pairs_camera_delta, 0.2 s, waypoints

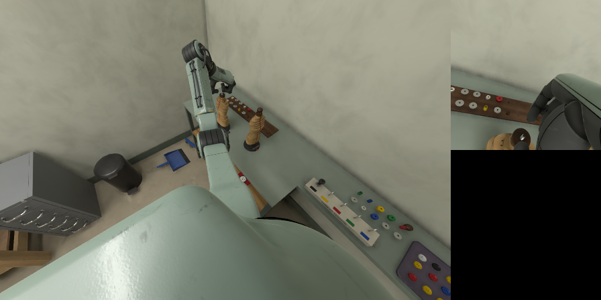R -15 -304 792, -5 43 90, 95 -25 17, 22, tips 23 27 129, 23 83 131, 8 53 82, -13 49 73. Base. Head 55 55. Camera 738, 0 -57 -82

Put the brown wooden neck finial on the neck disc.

position x=+0 y=-5 z=-7 grip=+6 thumb thumb_x=-1 thumb_y=-3 thumb_z=+0 index index_x=-1 index_y=+6 index_z=-1 middle middle_x=+0 middle_y=-1 middle_z=+6 ring ring_x=+0 ring_y=-1 ring_z=+5 | base forward=+0 left=+0 turn_left=+0.0
